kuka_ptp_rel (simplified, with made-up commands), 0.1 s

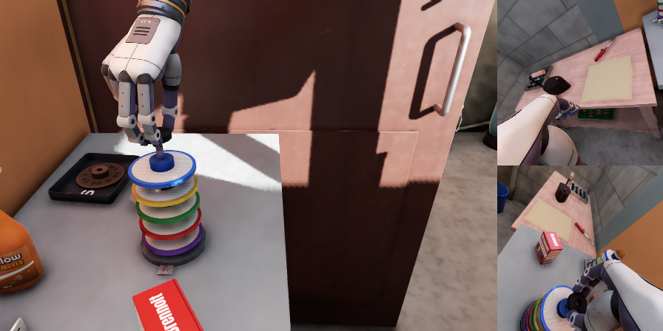R joints 18 61 -27 92 80 -50 -30, 530 -377 198, 2 2 -100, 80 60 3, 26, tips 15 28 124, 24 68 125, 6 70 125, -10 43 56, -22 42 51. L joints 3 24 -16 125 10 -85 26, 466 208 216, 0 0 -100, -100 0 0, 96, tips 15 12 123, 21 -106 124, 4 -106 125, -13 -107 122, -28 -104 102. Torso joints 895. Base. Camera 663 61 410, -45 -73 -52, -85 53 -1

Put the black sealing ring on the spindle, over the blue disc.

R: PTP_REL {A1 -0.04, A2 -0.19, A3 -0.07, A4 -0.23, A5 -0.06, A6 0.13, A7 -0.19}
R: GRIP(11.3)
